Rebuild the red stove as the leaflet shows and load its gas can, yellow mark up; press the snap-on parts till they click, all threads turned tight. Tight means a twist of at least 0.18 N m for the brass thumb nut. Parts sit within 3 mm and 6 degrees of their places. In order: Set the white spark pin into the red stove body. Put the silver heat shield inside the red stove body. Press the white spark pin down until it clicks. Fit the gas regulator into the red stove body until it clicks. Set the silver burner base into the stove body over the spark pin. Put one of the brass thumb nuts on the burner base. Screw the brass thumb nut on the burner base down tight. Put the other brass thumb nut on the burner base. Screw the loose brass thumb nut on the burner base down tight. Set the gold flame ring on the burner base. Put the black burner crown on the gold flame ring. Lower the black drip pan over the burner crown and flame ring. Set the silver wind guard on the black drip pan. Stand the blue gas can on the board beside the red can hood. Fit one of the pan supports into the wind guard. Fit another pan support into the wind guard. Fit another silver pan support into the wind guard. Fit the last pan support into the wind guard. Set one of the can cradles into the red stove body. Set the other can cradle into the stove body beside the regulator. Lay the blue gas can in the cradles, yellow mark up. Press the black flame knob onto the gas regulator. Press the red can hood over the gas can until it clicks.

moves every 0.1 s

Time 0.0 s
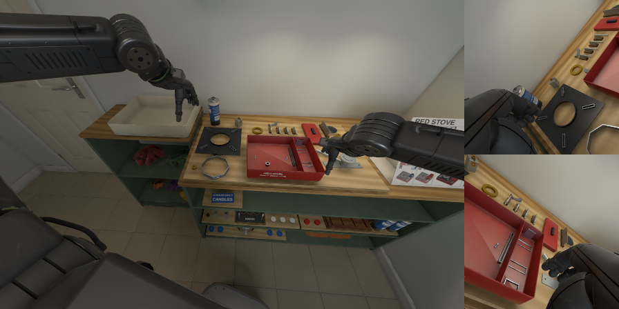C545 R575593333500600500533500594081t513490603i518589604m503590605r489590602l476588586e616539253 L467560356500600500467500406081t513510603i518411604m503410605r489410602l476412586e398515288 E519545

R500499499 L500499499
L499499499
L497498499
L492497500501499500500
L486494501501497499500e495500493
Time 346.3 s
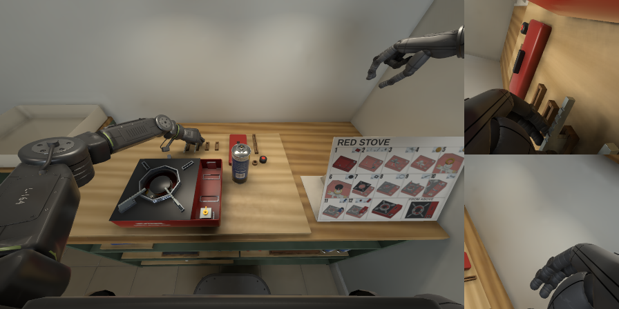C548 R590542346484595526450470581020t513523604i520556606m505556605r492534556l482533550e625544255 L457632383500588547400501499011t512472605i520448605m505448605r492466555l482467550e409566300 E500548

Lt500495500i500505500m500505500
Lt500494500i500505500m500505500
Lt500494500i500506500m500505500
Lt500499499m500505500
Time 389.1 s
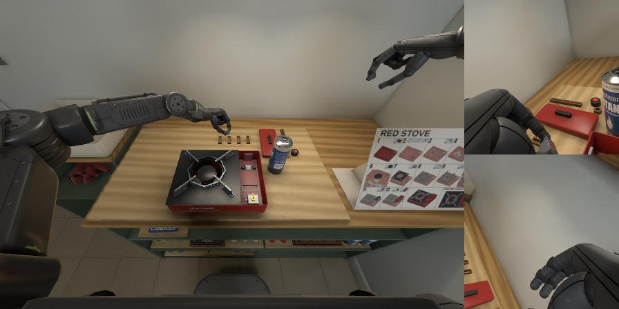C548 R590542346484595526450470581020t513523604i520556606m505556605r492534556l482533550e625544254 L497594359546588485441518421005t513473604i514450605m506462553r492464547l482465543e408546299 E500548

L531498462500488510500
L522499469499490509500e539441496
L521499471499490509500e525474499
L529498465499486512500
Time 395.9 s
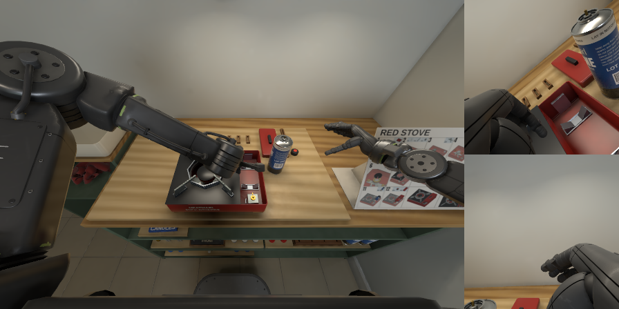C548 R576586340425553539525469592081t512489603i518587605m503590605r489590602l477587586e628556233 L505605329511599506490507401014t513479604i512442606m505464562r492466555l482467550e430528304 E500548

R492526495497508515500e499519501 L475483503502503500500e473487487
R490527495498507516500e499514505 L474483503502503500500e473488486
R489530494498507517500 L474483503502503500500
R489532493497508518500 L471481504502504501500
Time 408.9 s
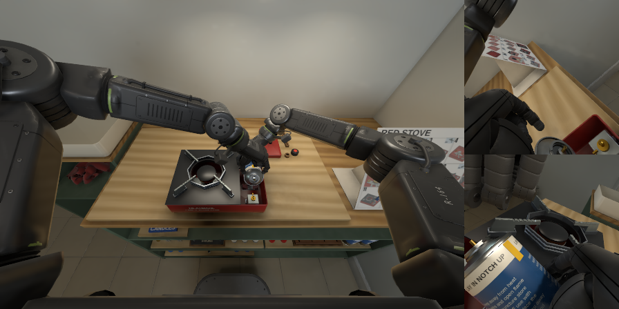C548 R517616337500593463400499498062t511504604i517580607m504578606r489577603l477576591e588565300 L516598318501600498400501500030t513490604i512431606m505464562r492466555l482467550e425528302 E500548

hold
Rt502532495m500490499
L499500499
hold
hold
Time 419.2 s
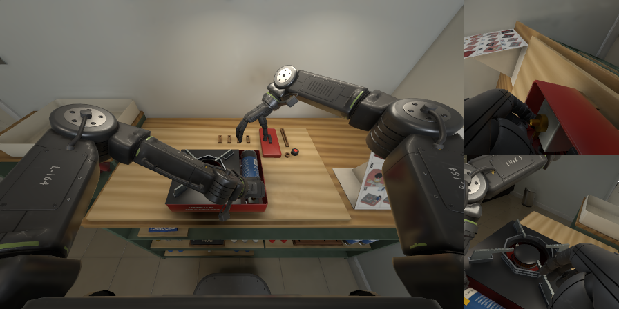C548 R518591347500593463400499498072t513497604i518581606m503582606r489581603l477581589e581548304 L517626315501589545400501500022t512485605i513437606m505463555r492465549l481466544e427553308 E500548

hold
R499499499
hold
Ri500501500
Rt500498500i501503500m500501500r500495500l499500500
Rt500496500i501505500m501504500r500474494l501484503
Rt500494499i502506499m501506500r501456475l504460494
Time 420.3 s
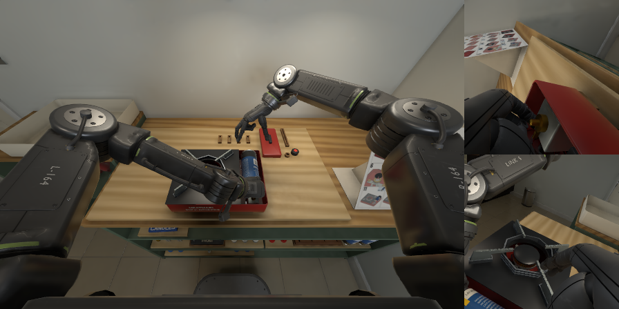C548 R517591347500593463400499498081t513489603i520588605m505590606r492533560l482532556e581548304 L517626315501589545400501500022t512485605i513437606m505463555r492465549l481466544e427553308 E500548

Rr500500496l501501495
R506503501500504499500t500505502i500495501m500494500 L500495498
R517508506501513498500t500511502i500489501m500489500l500500498 L499486495
R530515512503523497500t500513501i500489500m500489499l500500499 L500477492
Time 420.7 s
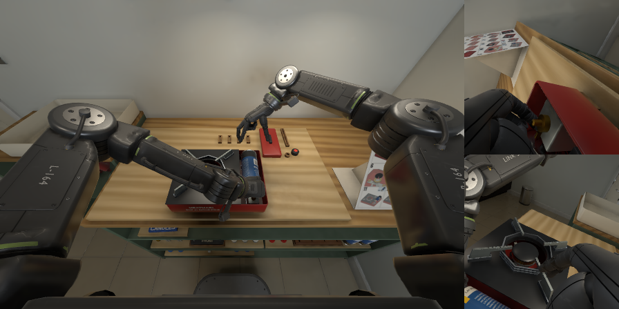C548 R520592348499593463400500503078t513493604i520583606m506585606r492533556l482533551e583548303 L517624314501589545400501500022t512485605i513437606m505463555r492465549l481466544e427552308 E500548

R541520516504532496500m500489499 L500472490
R547523518505536496500i500493499m500489500 L495470491500499499500i500499500m500500501r500500501
R549524520505539496500t500503499i500496500m500495500e537500476 L486469497499496498500m500500504r500500503l501501502e482475492
R549524520505539495500t500503498i500495500m500495500e533498476 L472468505498493496500m500500505l501502503
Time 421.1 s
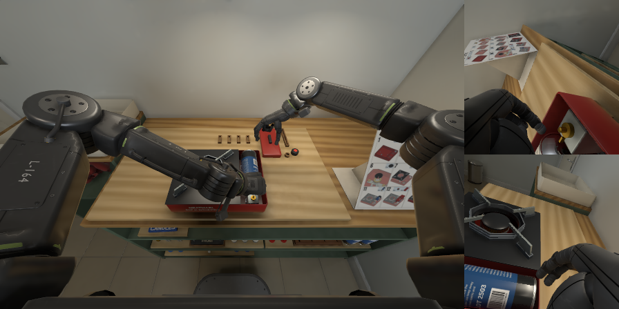C548 R532599354491595469407503537057t513504606i520573605m505573605r492533556l482533550e596549296 L516616312501589545400501500022t512485605i513437606m505463555r492465549l481466544e424545307 E500548

R548525520505540495500t500498500i500498500e528497478 L458466511497490495500i500501500m500500505r500500503l501501504
R548525520505540495500t500509500i500493499m500492499r500501498l500500498e523496480 L448464515496488493500i500501500m500500504l500500503
R548524520505539495500t500504500i500499500m500499500r500501500l500500499 L444462517496487493500r500500502l500500502
R549524520505539495500t500508500i500497500m500497500r500500499 L443461517496486492500m500500502
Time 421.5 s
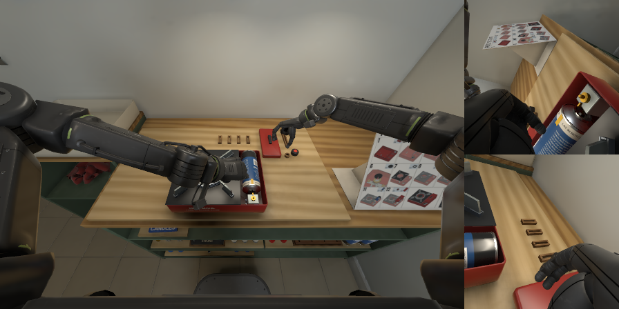C548 R551609362484597481439505579045t513509605i519567605m505567605r492534555l482533549e605548288 L500603317502591541401509486022t512485605i513437606m505463561r492465553l482467549e406537297 E500548

R549524520505539495500t500500499i500502501m500503501r500500501l500500501 L443461518496486493500l500500501
R548525520505539495500e503497497 L443462518496486493500r500500501
R545525519505538495500i500502500e502504498 L443462518496486493500
R537525516505532495500e499509502 L443461518496486492500r500501501e462501447
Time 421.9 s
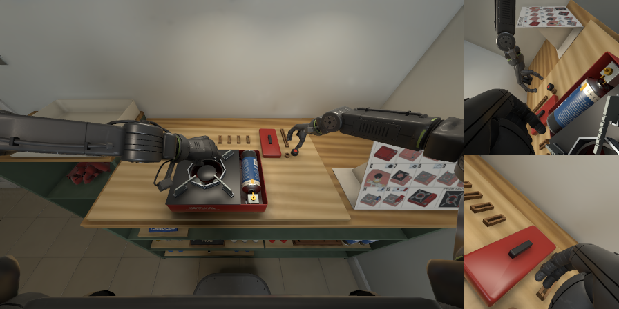C548 R568618370483598494481503598047t513509604i520569606m505569605r492534556l482533550e608548286 L481590324504593537406516469022t512485605i513437606m505463562r492465554l482467549e389532279 E500548

R525525511504521496500e496511505 L443461519496486492500e466509450
R513521506502511497500 L442461519496486492500
R505513502 L442462519496486493500r500501501
L442462518495486493500
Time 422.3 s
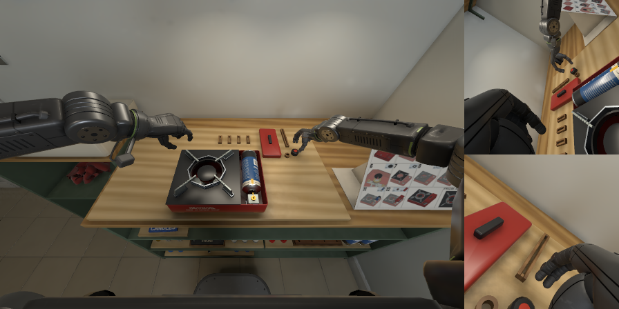C548 R574625373486599499500501600048t513509604i520570605m505569605r492534556l482533550e607551287 L464578329507594534413522455022t512485605i513437606m505463562r492466555l482467550e378536262 E500548

L443462518495486493500
L443461518496486493500
L443461518496486493500
L442461518496486493500
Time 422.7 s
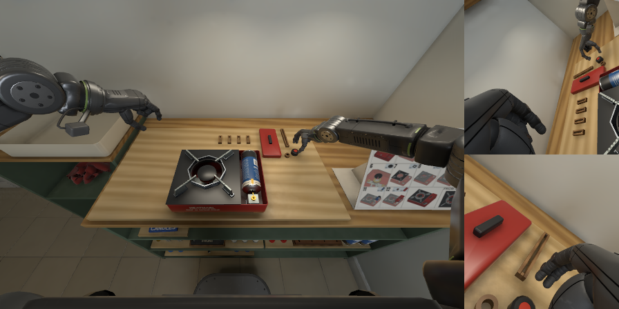C548 R575626373486599500500501600048t513509604i520570605m505569605r492534556l482533550e607551287 L442564337510595530426527439022t512485605i513437606m505463562r492466555l482467550e374541253 E500548

L442462518496486493500
L442462518496486493500e500495496
L443462518496486493500e502490500
L448464517496487494500
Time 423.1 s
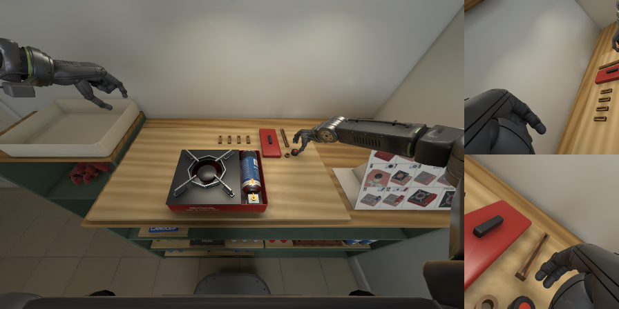C548 R575626373486599500500501600048t513509604i520570605m505569605r492534556l482533550e607551287 L423551343515595527439530427022t512485605i513437606m505463562r492466555l482467550e373540251 E500548

L455469514497488495500
L468478510498491497500
L482487505
hold
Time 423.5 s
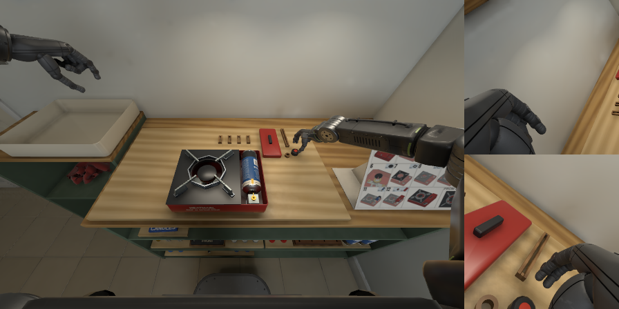C548 R575626373486599500500501600048t513509604i520570605m505569605r492534556l482533550e607551287 L411543347517595526449531420022t512485605i513437606m505463562r492466555l482467550e374538252 E500548

L499498500500499500500
hold
hold
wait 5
R500508499
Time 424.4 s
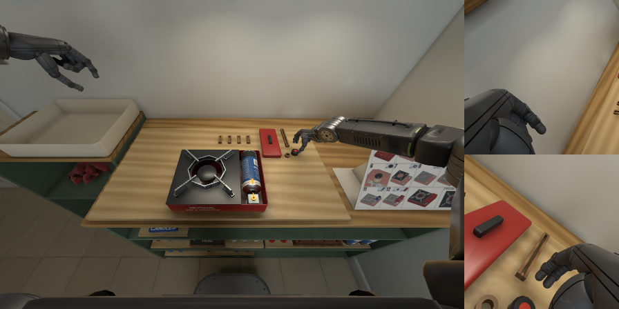C548 R575626373486599500500501600048t513509604i520570605m505569605r492534556l482533550e607551287 L410542347516595526450530419022t512485605i513437606m505463562r492466555l482467550e374538252 E500548

R500517499e499515502
R500524498
R501524498
R501516499501500501500
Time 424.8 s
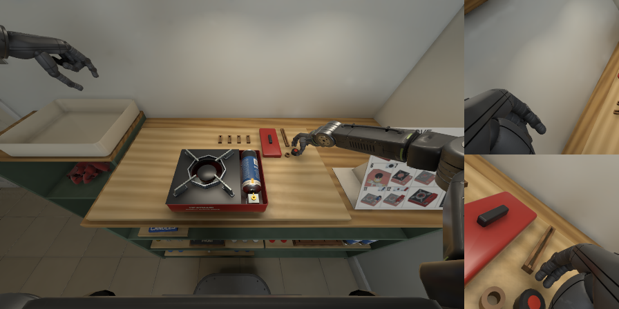C548 R575632373486599499500501600048t513509604i520570605m505569605r492534556l482533550e607555288 L410542348517595526450530419022t512485605i513437606m505463562r492466555l482467550e374537252 E500548

L501499498
hold
hold
hold
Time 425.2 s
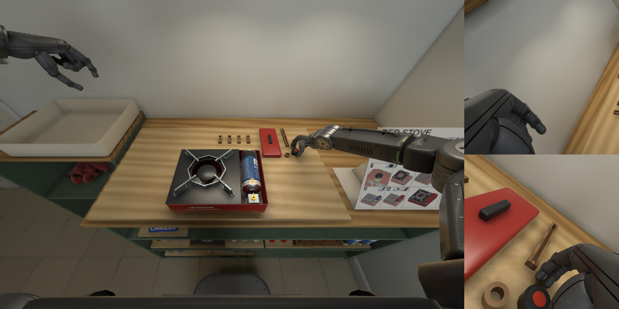C548 R575634373485599500500500600048t513509604i520570605m505569605r492534556l482533550e607557288 L410542347517595526450531419022t512485605i513437606m505463562r492466555l482467550e374537252 E500548

hold
Rt500506501i500495500m500495500
hold
R500500498m500495500
Rt500504500i500495500m500494500
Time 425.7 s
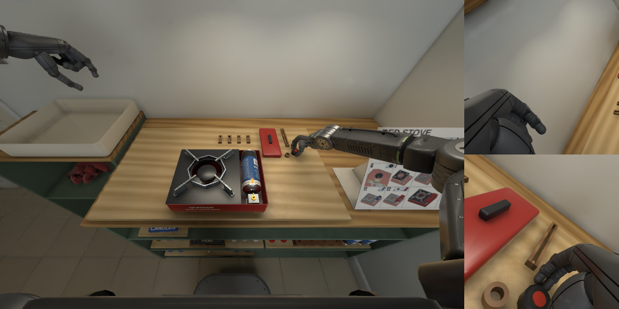C548 R575634373486599500500500600038t513514605i520565605m505564606r492534556l482533550e607557288 L410542347516595526450530419022t512485605i513437606m505463562r492466555l482467550e374537252 E500548

Rt500504500i500495500m500494500
Rt500504500i500495500m500494500
Rt500505500i500495500m500494500
Rt499500500i500495500m500499500
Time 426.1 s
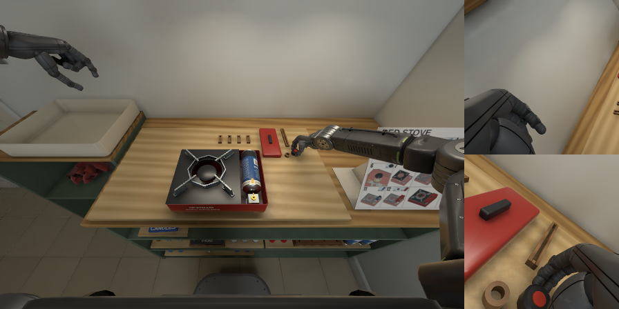C548 R575635373486599500500500600030t513517605i520560605m505559606r492534556l482533550e607557288 L410542347516595526450530419022t512485605i513437606m505463562r492466555l482467550e374537252 E500548

Ri500494500
Rt500506499i500498500m500497499
Rt501514497i500497499m500493498r500500498l501500498
Rt502515497
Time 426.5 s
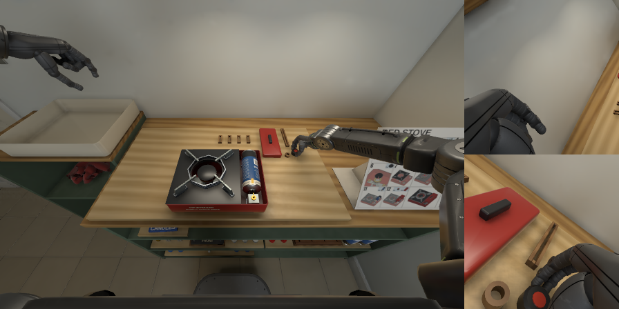C548 R575635373486599500500500600028t513517605i520558606m506559606r492534555l482533549e607557288 L410542347516595526450530419022t512485605i513437606m505463562r492466555l482467550e374537252 E500548

Ri499496498r500500497
Ri499494498m499493497l501500498
Rt501513497r500500498
Rm500492498r500500498l500500498
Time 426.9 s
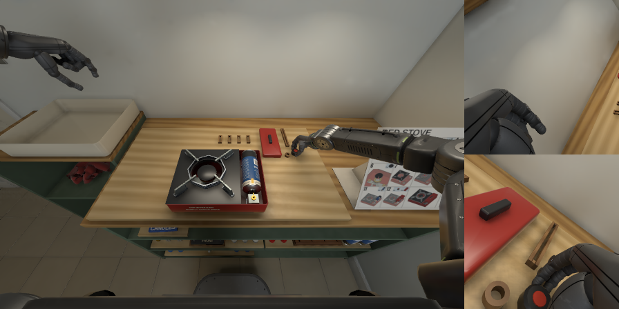C548 R575635373486599500500500600028t513518605i520558605m505558605r492534552l483533547e607557288 L410542347516595526450530419022t512485605i513437606m505463562r492466555l482467550e374537252 E500548

Rt501514497m500493498r500500498l500500498
Rr500500498
R500498499i499494499r500500498l500500498
R500490499t500515497m500492498r500500498
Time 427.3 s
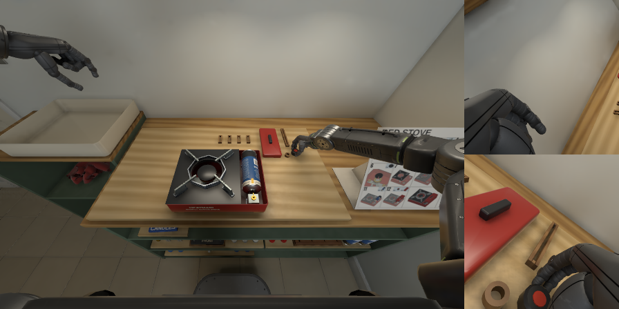C548 R575634373486599500500500600028t513518605i520558605m505558606r492534550l482533545e607557288 L410542347516595526450530419022t512485605i513437606m505463562r492466555l482467550e374537252 E500548

R500481498i499493499r500500498l500501498
R496475494500497500500r500501498
R490475487500492500500t501516496m500492497
R479478475500483500500l500501499
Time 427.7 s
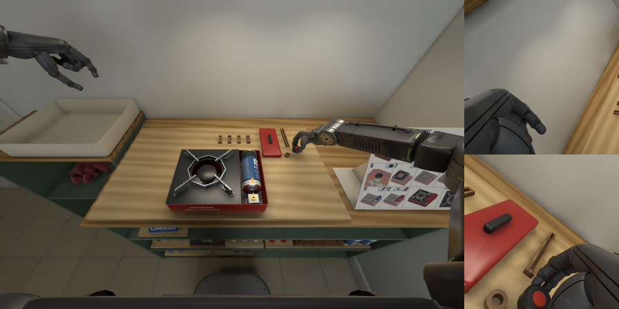C548 R573627371486599499495500600027t513518605i520558605m505558606r492535548l482534543e609554286 L410542347517595526450530419022t512485605i513437606m505463562r492466555l482467550e374537252 E500548

R469481464499475500500t501517496m500491497r500501499
R462483456499470500500i499492498e512490485
R459483452499468501500
R458484451499467501500r499501499
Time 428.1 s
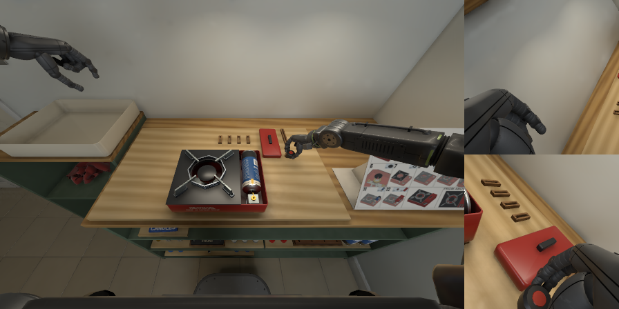C548 R560621357487599494462500592027t513518605i520558605m506558606r492535547l482535543e613551280 L410542347516595526450530419022t512485605i513437606m505463562r492466555l482467550e374538252 E500548

R458484451499466501500
R458485451499466501500
R458484451499466501500
R458484451499466501500
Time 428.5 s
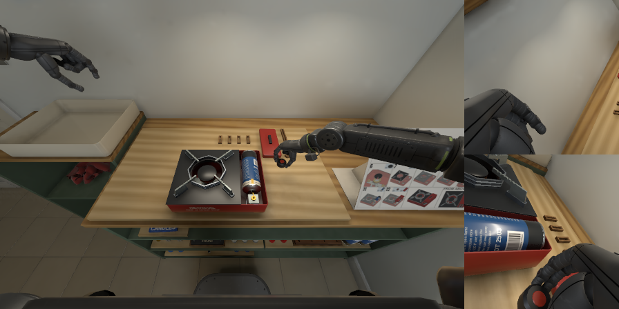C548 R546616340490599489429501571027t513518605i520558605m506558606r491536547l482535543e615551277 L410543348517595526450530419022t512485605i513437606m505463562r492466555l482467550e374538252 E500548

R458484451498466501500e495496506
R458484451498466501500
R458484451498466501500
R458484451499466501500
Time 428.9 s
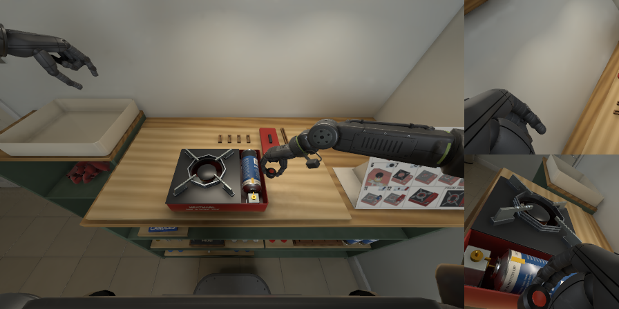C548 R532609324495599485407501538027t513518605i520558605m506558606r491536547l482535543e614548279 L410541348517595526450530419022t512485605i513437606m505463562r492466555l482467550e374537252 E500548

R458485451499467501500 L501499499
R462491455499470501500
R468498462499474501500
R479509475499483501500e486504516
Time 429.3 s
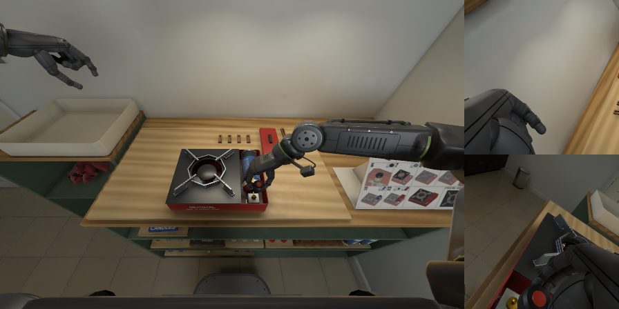C548 R519607310500599484400501504027t513518605i520558605m506558606r491536547l482535543e608548286 L410541348517595526450530419022t512485605i513437606m505463562r492466555l482467550e375537253 E500548

R490518486e490505511
R497517495e495506506
Rt502517496m499491497
R501503499500500500500
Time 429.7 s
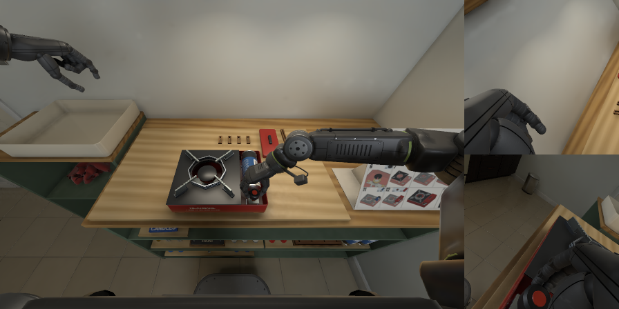C548 R517613308500599483400500500027t513518605i520558605m505558606r491536547l482535543e606551289 L410543348516595526450530419022t512485605i513437606m505463562r492466555l482467550e374538252 E500548

hold
hold
hold
R501503499499500500500
R501507499498500499500
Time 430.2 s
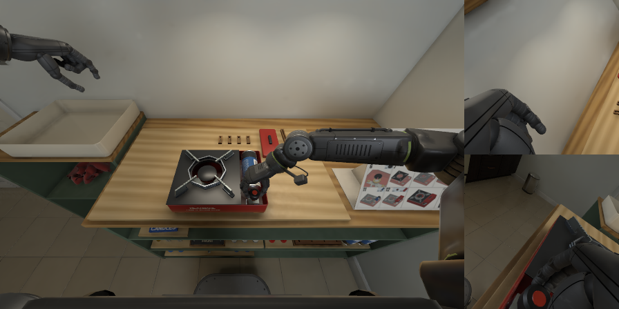C548 R518614308501599483400500500027t514518605i520558605m505558606r491536547l482535543e606552289 L410543348517595526450530419022t512485605i513437606m505463562r492466555l482467550e374538252 E500548

R501510499
R501509499
R501506499
hold
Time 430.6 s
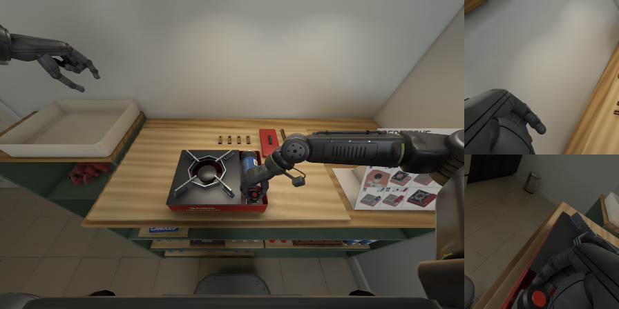C548 R518617308501598481400501500027t514518605i520558605m505558606r491536547l482535543e605553289 L410543348517595526450530419022t512485605i513437606m505463562r492466555l482467550e374538252 E500548

hold
hold
R500503499t501522494i499490497m500489496r500500501
R500506499t503537484i498482493m500482491l500500501
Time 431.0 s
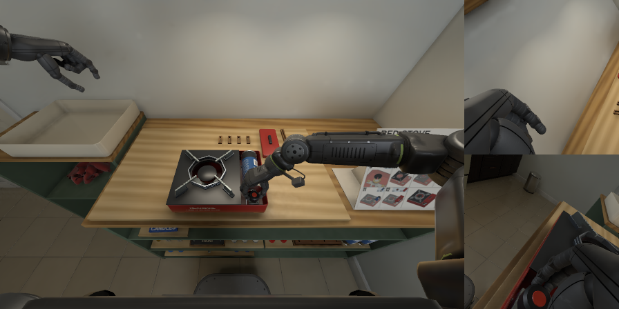C548 R518617308501598481400501500027t514518605i520558605m505558606r491536547l482535543e605553290 L410543348517595526450531419022t512485605i513437606m505463562r492466555l482467550e374538252 E500548

R500508499t506549471i497474489m499475486
R501510499t506549470
R501511499m498477488
R501512499r500500499l500500499
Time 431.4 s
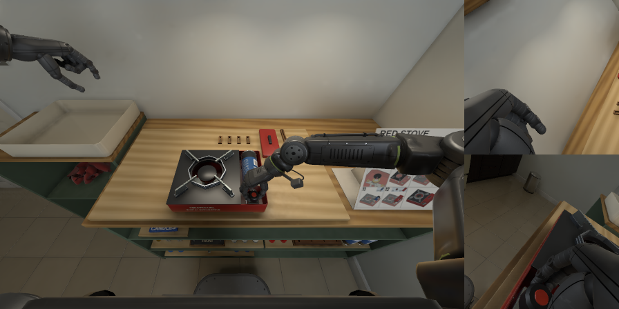C548 R517619309501598482400501500024t514520604i521555605m505556604r491536548l481535543e605554290 L410543348517595526450531419022t512485605i513437606m505463562r492466555l482467550e374538253 E500548

R501512499m499476488
hold
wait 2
R501506500
R501502500
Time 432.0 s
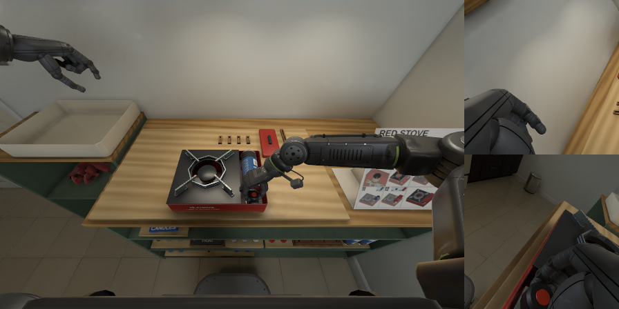C548 R517619309501598482400501499022t514520604i521554604m503556603r491536547l481535542e605555291 L410543348516595526450531419022t512485605i513437606m505463562r492466555l482467550e374538253 E500548

R501499500
R501496500
R500495500
R500496500
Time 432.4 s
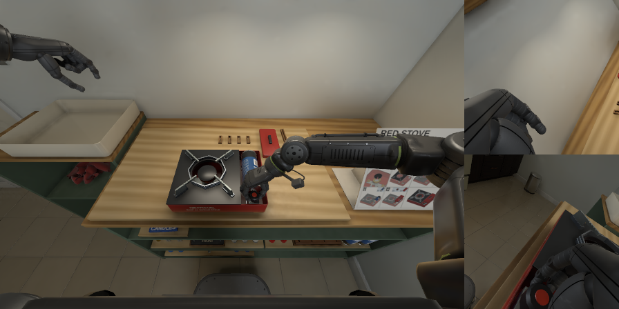C548 R518619308501598481400501499023t513520604i521555605m503556604r491536547l481535542e605554290 L410543348516595526450530419022t512485605i513437606m505463562r492466555l482467550e374538253 E500548

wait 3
Rt505539482i497482493m501481492
Rt501515496i499494498m501493498
Rt500499500i500501500m501500500
Rt500499500i500501500m501501500
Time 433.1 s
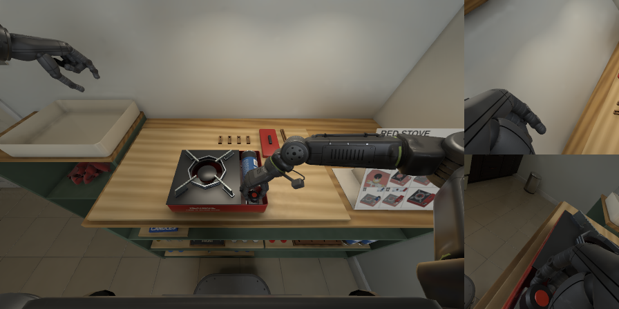C548 R518619308501598481400501499026t513518604i521556605m503557604r491536547l481535542e605554290 L410543348517595526450530419022t512485605i513437606m505463562r492466555l482467550e374538252 E500548

Rt500499500i500501500m500502500
Rt500499500i500502500m499502500
Rt500496499i500505500m500506500r500499501l500500501
Rt500493500i499510500m501509501r500498503
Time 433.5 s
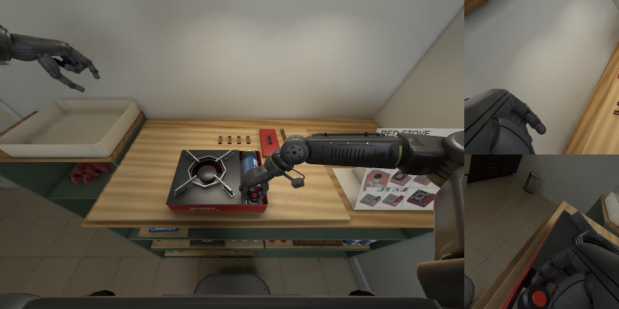C548 R518618308501598481400501500032t513515604i521559605m502560605r491536547l481535543e605554290 L410543348517595526450530419022t512485605i513437606m505463562r492466555l482467550e374538252 E500548

Rt500494500m502507501r500499505l500499503
Rt500498500i499504500r500499504l501498505
Rt500501500m502501500
Rr500500502l501500502
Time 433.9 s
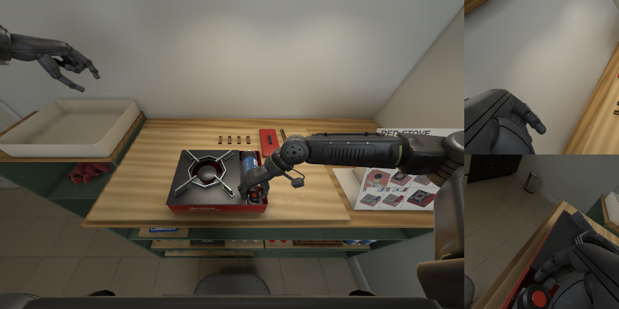C548 R518618308501598481400501500044t513511604i520567605m504567605r491534552l482533547e605554290 L410543348517595526450530419022t512485605i513437606m505463562r492466555l482467550e374538252 E500548

Rl501500501
Rr500500502l500500501
hold
Rr500500502l500500501
Rr500500502l501500501
R501495499
R501486499l500500501e501491499
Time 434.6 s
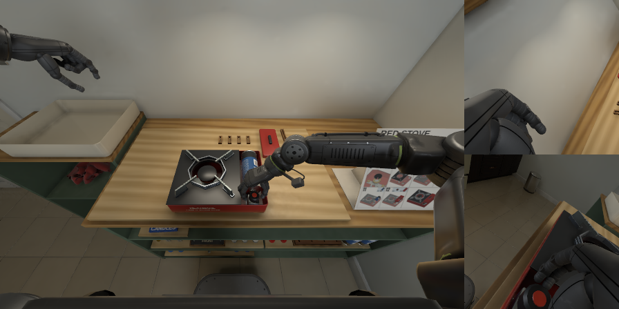C548 R518618308501598481400501500043t513511604i520567605m505567605r491534555l482533549e605554289 L410543348517595526450530419022t512485605i513437606m505463562r492466555l482467550e374538252 E500548

R501477499l500500501
R500470499
R500468499
R501470499
